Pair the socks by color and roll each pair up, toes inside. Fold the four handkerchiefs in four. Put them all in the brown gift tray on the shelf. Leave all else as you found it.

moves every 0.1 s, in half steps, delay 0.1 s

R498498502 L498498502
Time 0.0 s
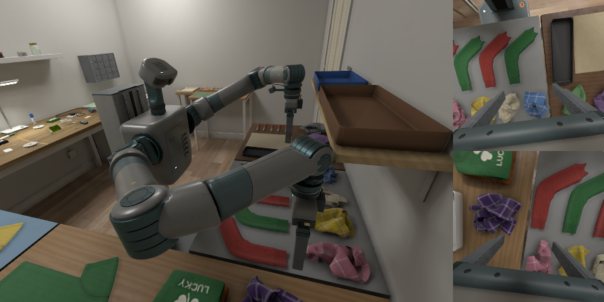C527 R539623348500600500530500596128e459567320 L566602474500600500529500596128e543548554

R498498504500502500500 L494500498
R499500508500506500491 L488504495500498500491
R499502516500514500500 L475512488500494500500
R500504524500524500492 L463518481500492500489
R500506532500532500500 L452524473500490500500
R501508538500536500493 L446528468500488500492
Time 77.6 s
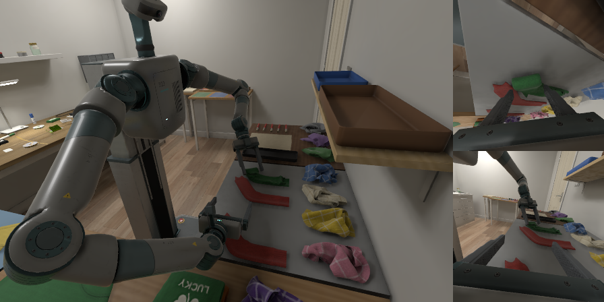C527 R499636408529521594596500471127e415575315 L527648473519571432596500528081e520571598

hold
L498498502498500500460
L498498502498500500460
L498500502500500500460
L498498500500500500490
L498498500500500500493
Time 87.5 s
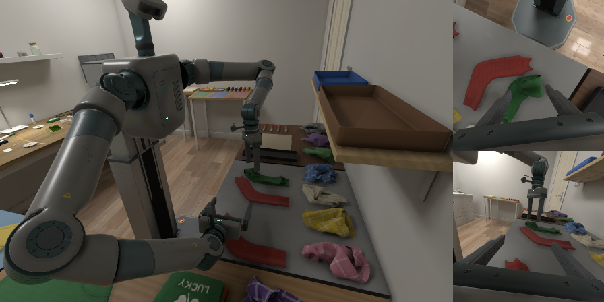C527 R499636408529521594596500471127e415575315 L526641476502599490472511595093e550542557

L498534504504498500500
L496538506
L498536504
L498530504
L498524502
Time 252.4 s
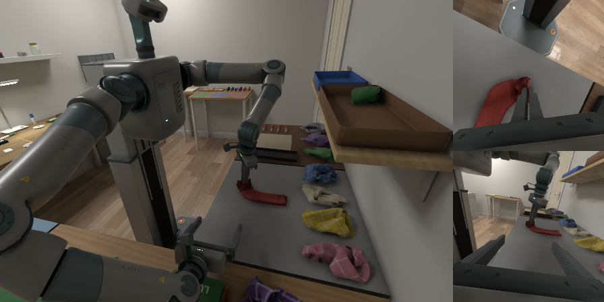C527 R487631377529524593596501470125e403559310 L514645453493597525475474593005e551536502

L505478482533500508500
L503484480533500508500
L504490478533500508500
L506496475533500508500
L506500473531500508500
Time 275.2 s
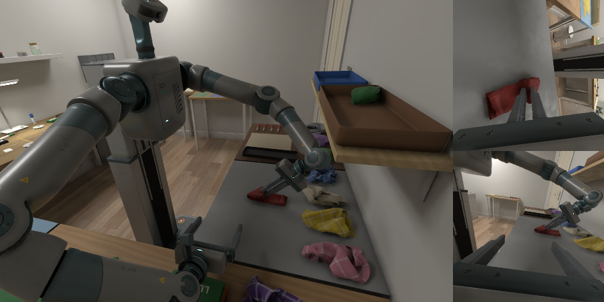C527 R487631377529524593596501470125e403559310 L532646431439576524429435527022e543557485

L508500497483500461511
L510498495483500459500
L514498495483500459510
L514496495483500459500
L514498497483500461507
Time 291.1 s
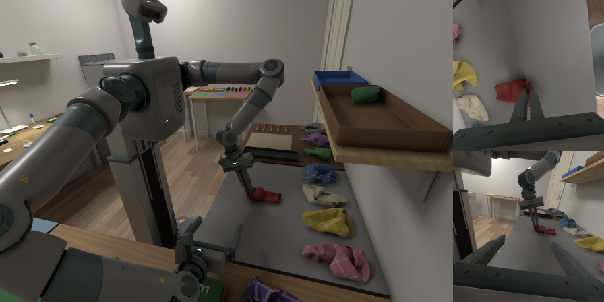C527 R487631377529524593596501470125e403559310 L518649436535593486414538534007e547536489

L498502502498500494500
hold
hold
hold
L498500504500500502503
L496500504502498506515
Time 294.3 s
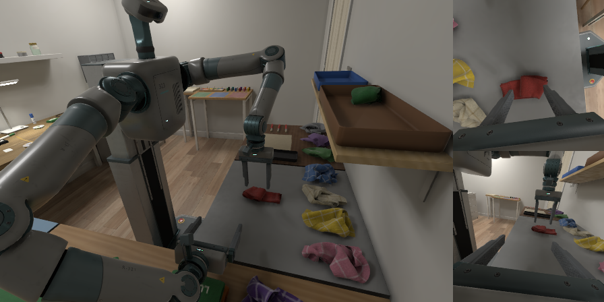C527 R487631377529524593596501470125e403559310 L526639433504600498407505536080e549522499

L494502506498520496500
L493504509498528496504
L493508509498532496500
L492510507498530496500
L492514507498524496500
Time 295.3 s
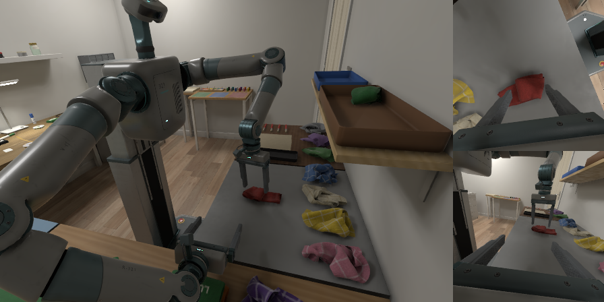C527 R487631377529524593596501470125e403559310 L524644435508600495420510559090e549525498

L498522502
L498522502
L498522502
L500520502
L498516502
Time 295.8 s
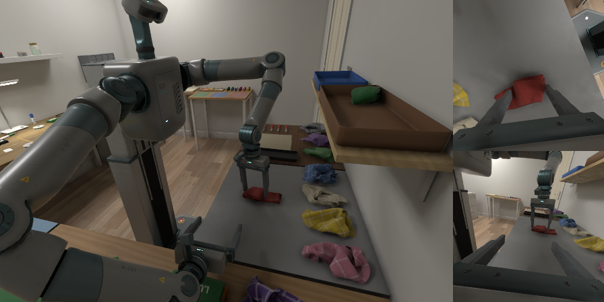C527 R487631377529524593596501470125e403559310 L524650435508600495420509559090e550530497

L498510502e502522504
Le502520506
L500500502
hold
hold
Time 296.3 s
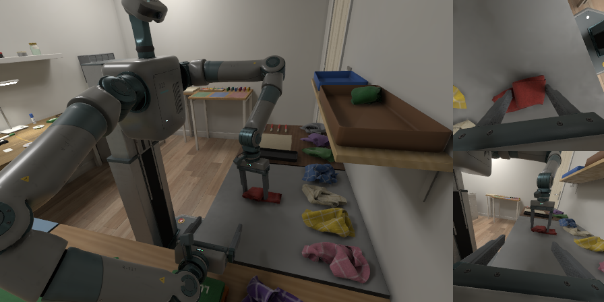C527 R487631377529524593596501470125e403559310 L524652435508600495420510559090e550533498

hold
hold
L496498504498500498496
L494498504498500498487
L492498507498500498500
L492498507498500496490
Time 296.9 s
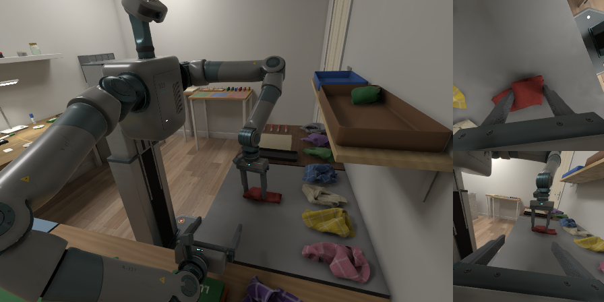C527 R487631377529524593596501470125e403559310 L523652435509599494420511559077e550533499

L491498509498500496500
L489498509496500496490
L489498509496500496490
L491498509496500496490
L491498509496500496490
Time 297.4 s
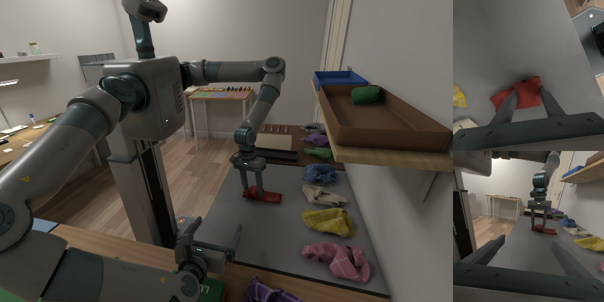C527 R487631377529524593596501470125e403559310 L522652436511599492420514559047e550533499

L492498507496500494494
L492498507495500492500
L492498507495500492492
L492498507495500492500
L492498507493500492492
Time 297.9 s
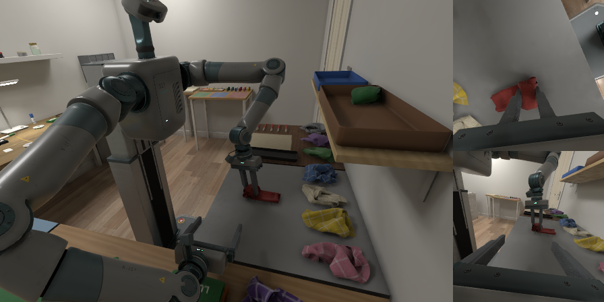C527 R487631377529524593596501470125e403559310 L520651438517598488421520558033e551535500

L492498507493500490500
L492498507493500490496
L492498507495500492500
L494498504496500494500
hold
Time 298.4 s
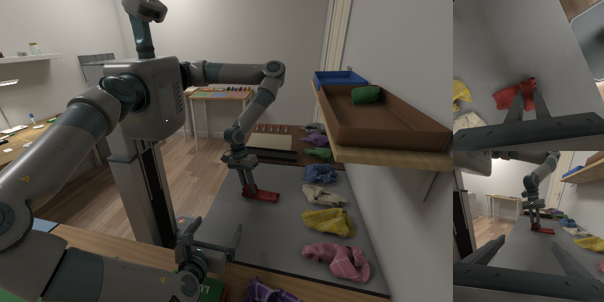C527 R487631377529524593596501470125e403559310 L519651439522596484423528557022e551538501

L498498502
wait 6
L498498502500500500495
hold
hold
hold
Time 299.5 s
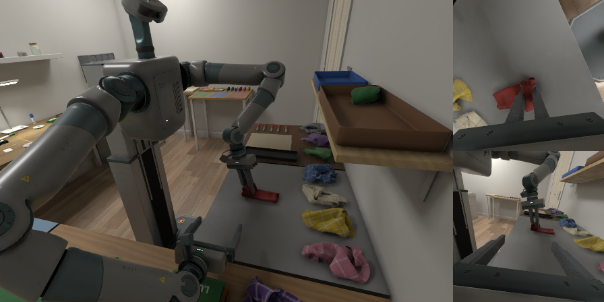C527 R487631377529524593596501470125e403559310 L518651439523596483423528557018e551538501

L500498502498500500495
hold
hold
L498500502
L498500502500500500493
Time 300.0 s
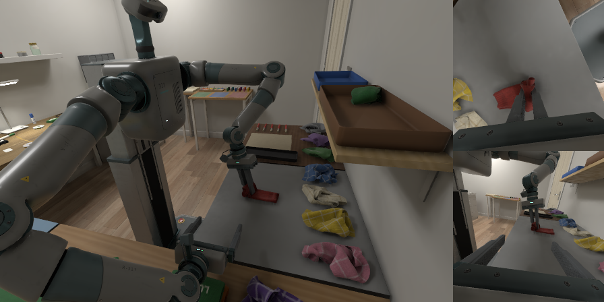C527 R487631377529524593596501470125e403559310 L519651439523596483423529557016e551538501

hold
hold
L498498502502500502500
L498496502504500506500e497484490
L500492502511498513500
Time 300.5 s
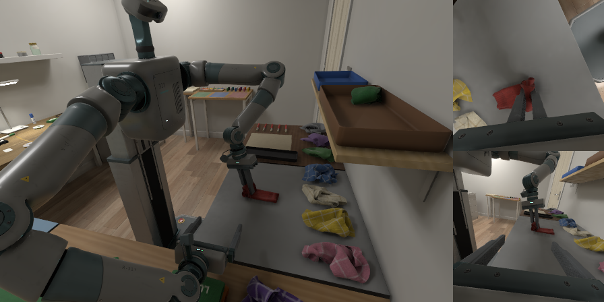C527 R487631377529524593596501470125e403559310 L518651439521596484422527557014e551537501

L500490502515496519500
L500486502518496525500
L500484502518496529500
L500484502518496531500
L500484502520494531500
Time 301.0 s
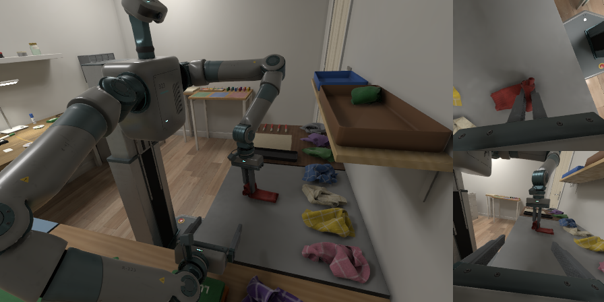C527 R487631377529524593596501470125e403559310 L519649439504600497418504557014e550530500

L500486500520494531492
L500488500520494531500
L502490500518494531500e500528496
L504490500518494531495e499532492
L504492500518494531500
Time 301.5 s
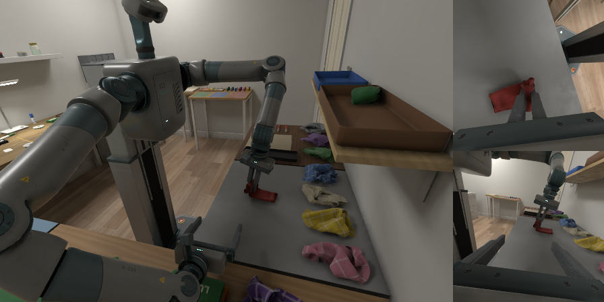C527 R487631377529524593596501470125e403559310 L520646438480597512417477552013e550534499

L504494498518492531500
L504494498518492531500
L504494498518492531500
L504494498518492531500
L506496498516492529500
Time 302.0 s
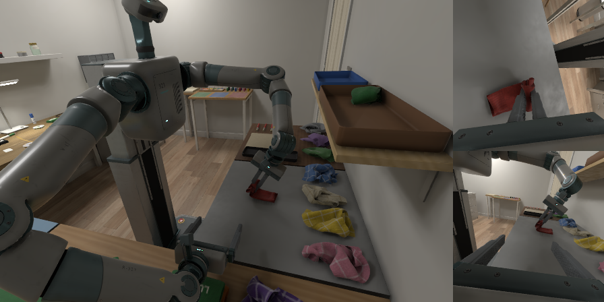C527 R487631377529524593596501470125e403559310 L521645437457587523423451542013e549544496

L506496498514494529504
L508500497514494527500
L510502497514494525500
L512504497512494523500
L512504497512494523500
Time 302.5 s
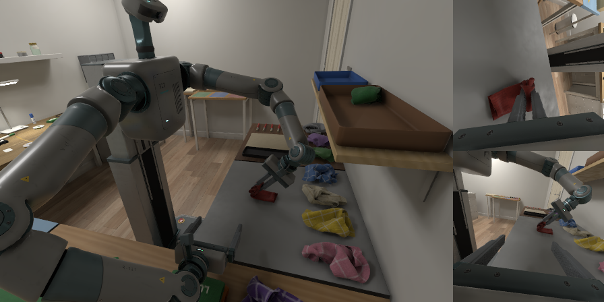C527 R487631377529524593596501470125e403559310 L523645436439574529434432532013e545556490

L510504497512494523500
L510502495512492523500
L510502497510494521500
L506502500507496516500
L502500502505498512500
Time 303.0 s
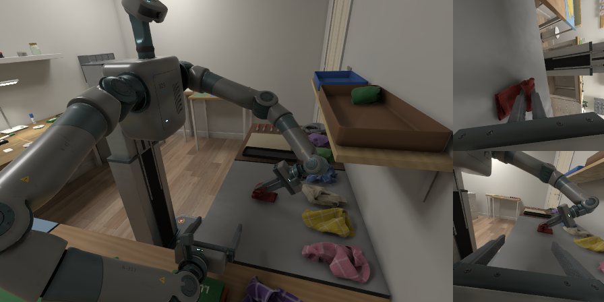C527 R487631377529524593596501470125e403559310 L526647435426560530445420523013e537567480

L500498502
hold
hold
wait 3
L496498504
L496496504
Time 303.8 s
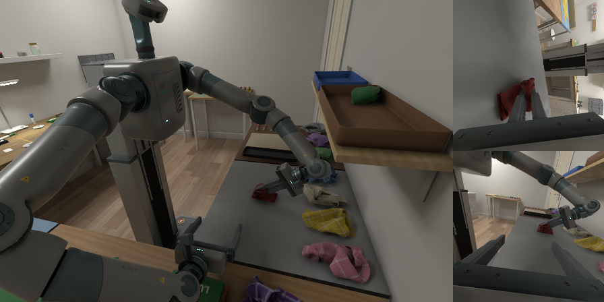C527 R487631377529524593596501470125e403559310 L526647434424557531447418522012e535569478

hold
L496496504
hold
hold
hold
L502498502498500494508
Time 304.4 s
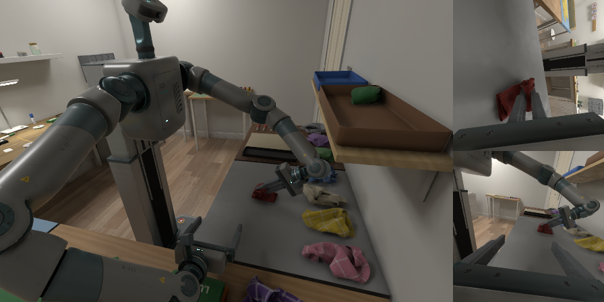C527 R487631377529524593596501470125e403559310 L526646435424558531447418522012e536569478

L504498502495500484510
L510498499490498473506
L510498497488498467505
L514498497485498463500
L514498495483500461515e535426542
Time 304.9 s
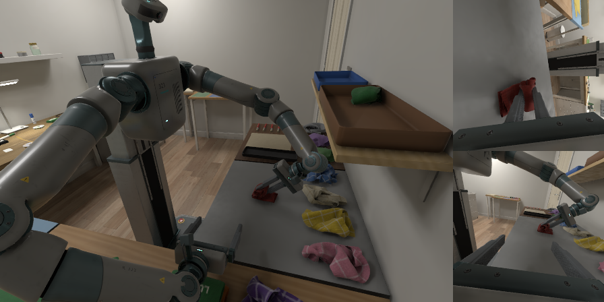C527 R487631377529524593596501470125e403559310 L528647434433568528436427526020e542561485

L516496495483500459500
L516496495483500461506
L516496495483500461500
L518496495483500461506
L518496495483500461500
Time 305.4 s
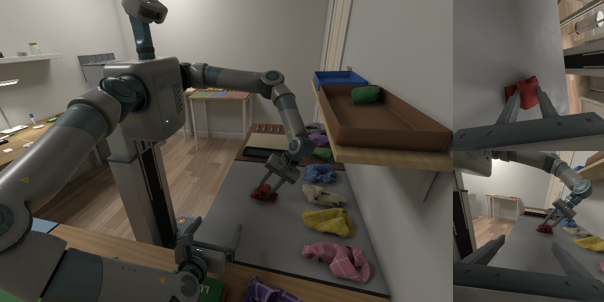C527 R487631377529524593596501470125e403559310 L531647433457588518418453533041e548545494

L518496495483500461504
L514496495483500461500
L512498497483500461500
L508500499483500461500e498454500
L506500500483500461500e498470498
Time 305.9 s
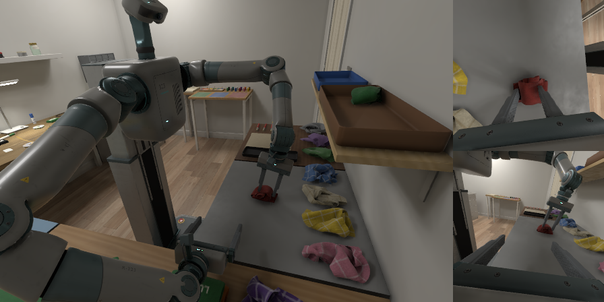C527 R487631377529524593596501470125e403559310 L535646431489599505408488537051e549529497

L502496500486500467500
L500490500488500475506e500494502
L496482502493500484500e503496510
L492476505e503492512
L490470507
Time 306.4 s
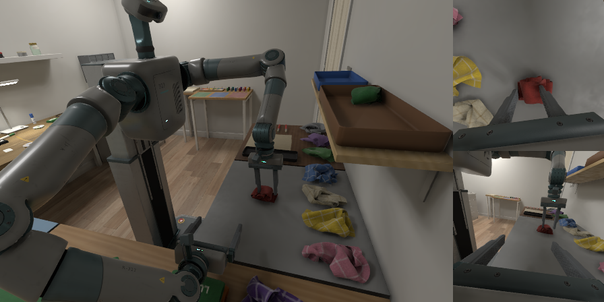C527 R487631377529524593596501470125e403559310 L536645431509599496408510537057e550525498

L488468505500500500506
L488466505
L490468505
L492474507
L494480504
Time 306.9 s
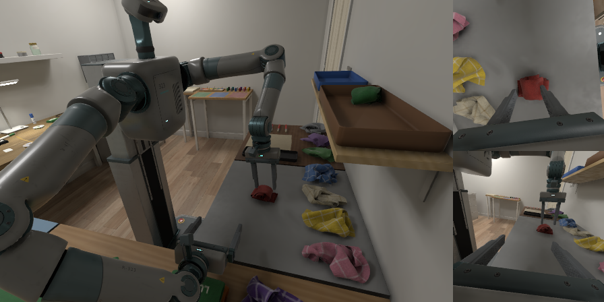C527 R487631377529524593596501470125e403559310 L534638432510599496408511537063e549520499

L496486504
hold
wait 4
L498500502
L498500500
hold
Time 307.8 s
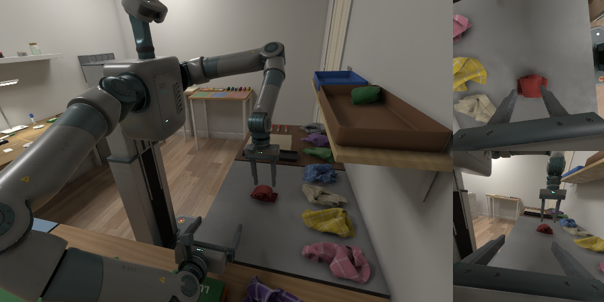C527 R487631377529524593596501470125e403559310 L533636432510599496408510537063e549519500

hold
hold
L500500504500500504500
L500502506503500510500
L503506510507498518500
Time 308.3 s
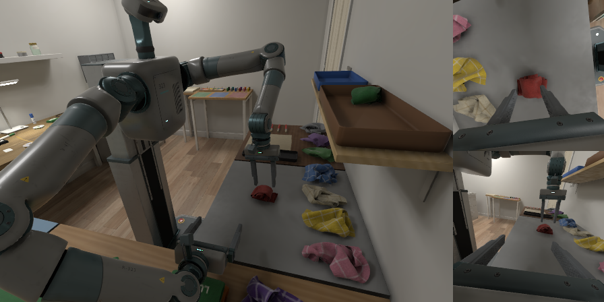C527 R487631377529524593596501470125e403559310 L533637432507600497408508537063e550520500

L503510512510498523503
L503512512510498527500
L501514512510498529500
L501516510508500526500
L499518508507500520500
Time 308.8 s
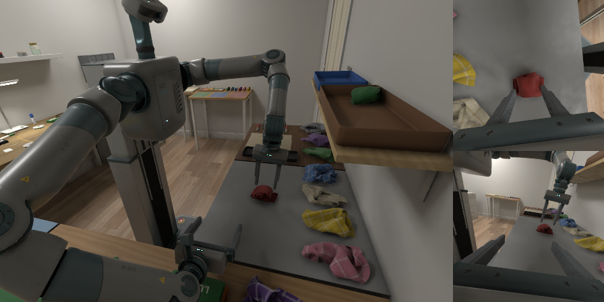C527 R487631377529524593596501470125e403559310 L534640434488599504408487536066e551528504

L498520504505500512500
L498520502505500508500
L498522502503500508500
L498522502503500508500
L500520502
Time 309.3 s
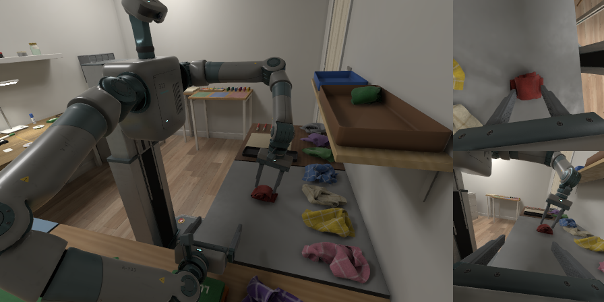C527 R487631377529524593596501470125e403559310 L534645434479598508409478535066e551536503

L500520502
L500516502498500494500
L500514502495500488496e499488492
L498510502493500482500e499480492
L498508502492500478500e497476490
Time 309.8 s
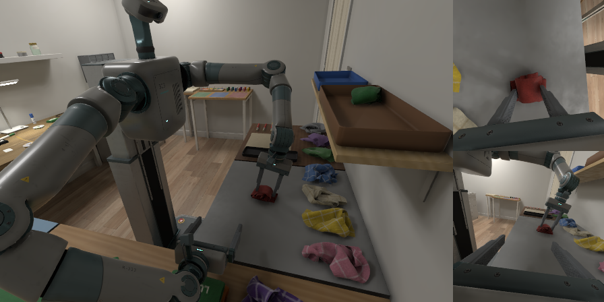C527 R487631377529524593596501470125e403559310 L534649434484598506408483536062e551536502

L498504502493500482500e497480492
L500504502495500486500
L500500502
hold
hold
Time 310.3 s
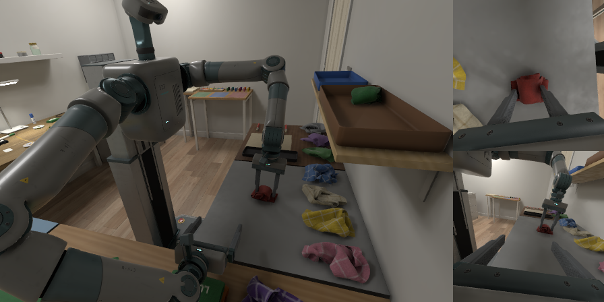C527 R487631377529524593596501470125e402560310 L534650434493600503407492536062e551532500

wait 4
L498500502498500496500
L498502502495500492500
L498502502495500486500
L498502502493500484500e500500498
L498504502493500482500
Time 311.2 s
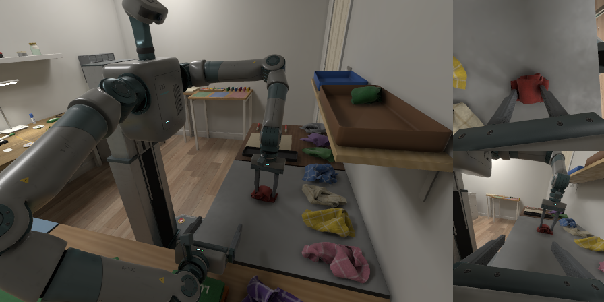C527 R487631377529524593596501470125e403559310 L534650434498600501407498536062e550531500

L498506504493500484500e503516508
L498504502495500486500
hold
L500498502500500502500e500500498
Le500502498
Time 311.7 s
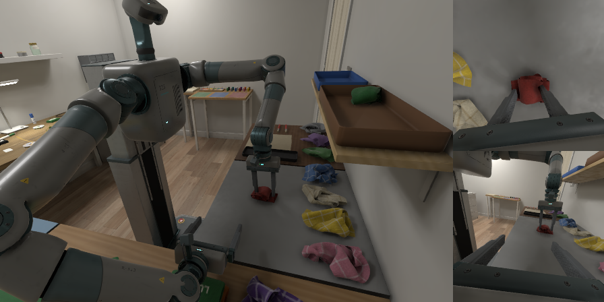C527 R487631377529524593596501470125e402560310 L534651434508600497407508536062e551532501

hold
R498500504
hold
hold
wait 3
L498500502500500498494
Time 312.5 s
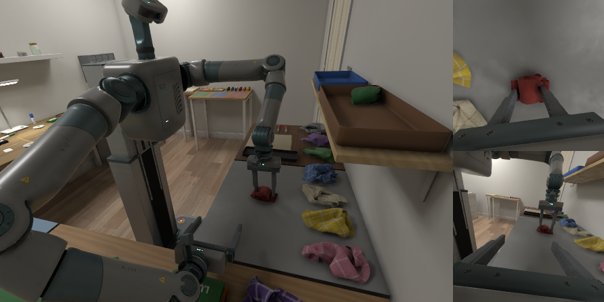C527 R487631377529524593596501470125e403559310 L534651434505600497407506536062e551532501

L496498502500500498488
L494498502
L492498505500498496490
L490500505498498496490
L490500505498500494496
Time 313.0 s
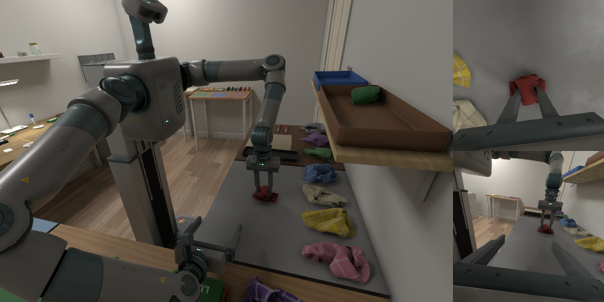C527 R487631377529524593596501470125e403559310 L533651435506600498407507536040e551531500

L490500505498500494500
L490498505497500492492
L488500507497500490500
L490500507495500488494e500512498
L490500507495500488500e500518500
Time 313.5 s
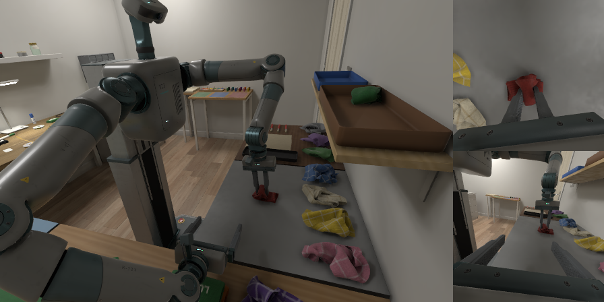C527 R487631377529524593596501470125e403559310 L531651435512599496407512536028e550531499

L490500505495500488496
L490500505495500490500
L492498503495500490500
hold
hold
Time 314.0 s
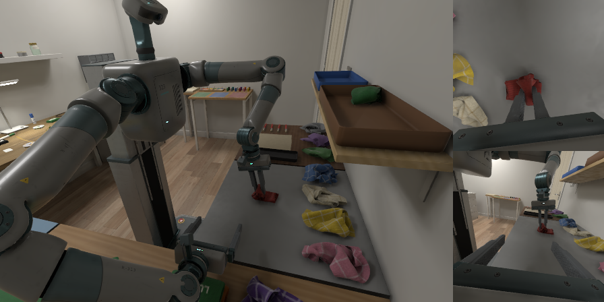C527 R487631377529524593596501470125e402560310 L529650436520598492409522535019e550533499

L498500504
hold
hold
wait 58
L498500502500500500495
hold
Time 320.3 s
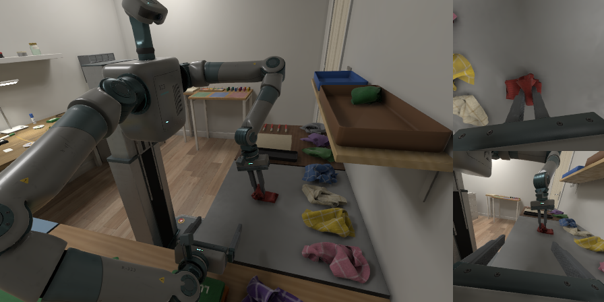C527 R487631377529524593596501470125e403560310 L529650436521597492409523535017e550533499

L498500502500500500496
R502496504 L500496502502500502500
R509492507502500500487 L500490502502498504500
R521486517506500498500 L500478502503498508500
R536478525510500495491 L498464502505498512497
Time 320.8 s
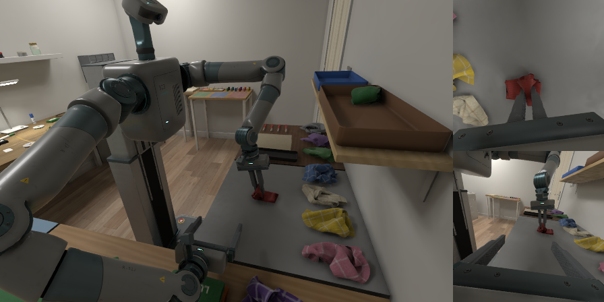C527 R488630378529523593596501470112e403560310 L529650436520598493409521535013e550532500

R547472535512500495500 L498452502505498514500
R553468542512500495493 L498446502505496514500e499456508
R554470548512500495500 L498444502505496512500
R554470552512500495493 L496444502503496510500
R554472554512500497500 L496444502503496510500
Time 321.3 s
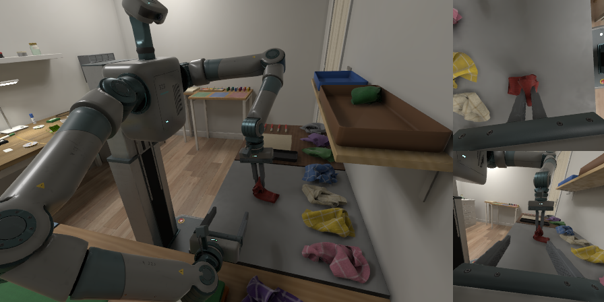C527 R499625386529514595596500471090e411566311 L529639436510599497406511533013e550523502

R554470554510500497493 L496446504503496508500
R554470554510500497500 L496444502503496508500
R552470552510502495494e549524513 L496446502503498508500
R552472550510502495500 L496448502503498508500
R550472549510502497500 L498450504503498508500
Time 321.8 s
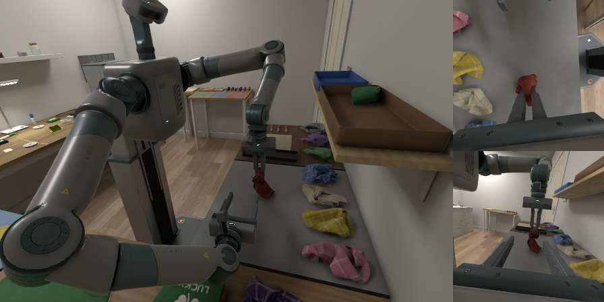C527 R511619398529505596596500471077e421572314 L529627436504600499405504531013e550515506

R539478541508500497500 L496460504503496508500
R528482530506500498500 L498468502
R515490519 L498482502
hold
hold
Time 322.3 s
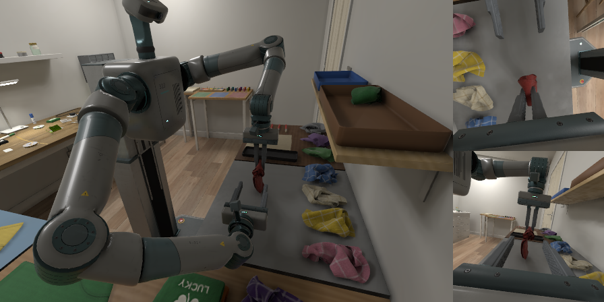C527 R518615405529500596596500471077e427576316 L528620436500600500404500529013e550512508

L498498502
hold
hold
hold
hold
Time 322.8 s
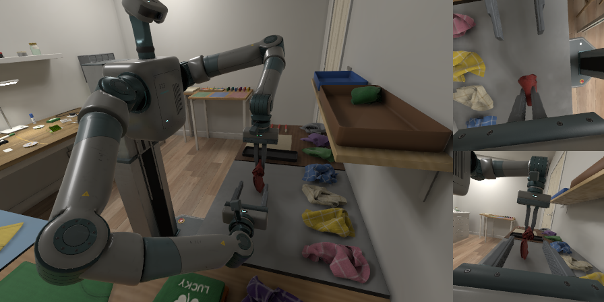C527 R518615405529500596596500471077e427576316 L528620436500600500404500529013e550512508

hold
hold
hold
hold
hold
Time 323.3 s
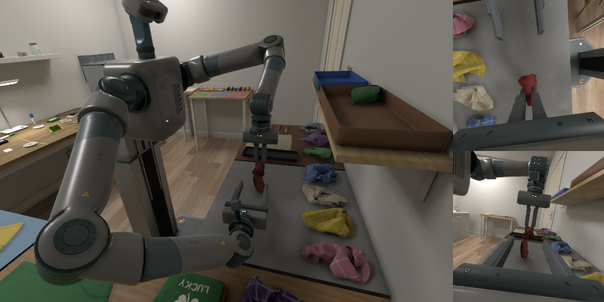C527 R518615405529500596596500471077e427576316 L528620436500600500404500529013e550512508

hold
hold
hold
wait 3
R503498510500500500497
R505500520500500500496
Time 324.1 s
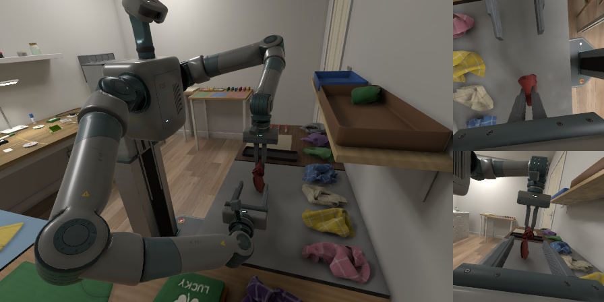C527 R518615405529500596596500471077e427576316 L528620436500600500404500529013e550512508

R511502537
R514504553
R519506565
R521506571500500500494
R521506571e541524519
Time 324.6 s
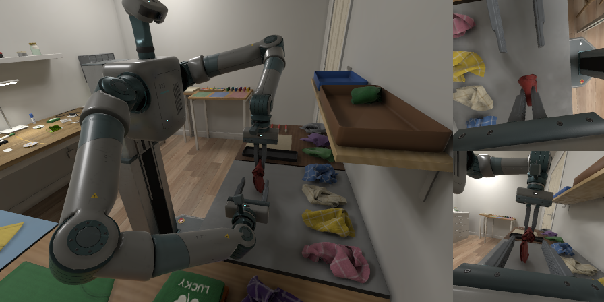C527 R521616414529500596596500471067e432581319 L528620436500600500404500529013e550512508

R521504573500500500497
R521502571
R519500565
R514500551
R509500535
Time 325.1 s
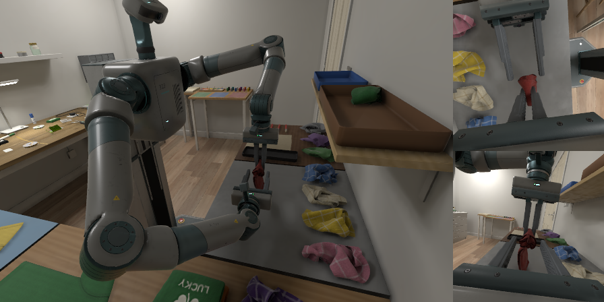C527 R526617429529500596596500471064e440586323 L528620436500600500404500529013e550513508

R503500520
R501498510498502500497
hold
hold
R500498502500500500500
